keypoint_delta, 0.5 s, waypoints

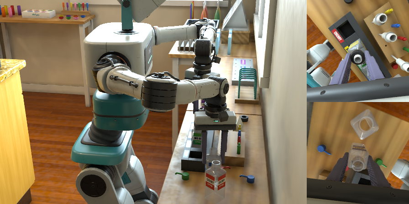R 188 718 1225, 0 100 0, -100 0 1, 49. L 175 667 1497, 0 100 1, 80 1 -60, 37. Base. Camera 815, -1 38 92, 100 2 0

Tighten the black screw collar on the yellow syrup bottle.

R500500500495500500505500500 L500500500476500492523500506 B500500500
